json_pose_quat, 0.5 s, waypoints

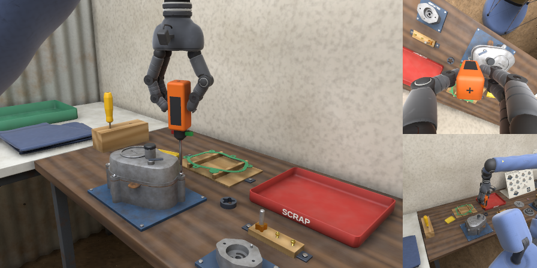R 575 -274 1074, 0 0 -100, -27 96 0, 36, tips 0 -30 176, 15 29 177, -15 29 177. Camera 17 -756 1238, 76 57 -31, 60 -80 0
{"arm": {"position": [0.575, -0.274, 1.074], "rotation": [0.001, -0.138, 0.990, -0.002], "gripper": 0.036, "thumb": [0.000, -0.030, 0.176], "index": [0.015, 0.029, 0.177], "middle": [-0.015, 0.029, 0.177]}}

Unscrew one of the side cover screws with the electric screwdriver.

{"arm": {"position": [0.575, -0.275, 1.069], "rotation": [0.000, -0.138, 0.990, -0.002], "gripper": 0.021, "thumb": [0.000, -0.010, 0.170], "index": [0.015, 0.013, 0.172], "middle": [-0.015, 0.013, 0.172]}}
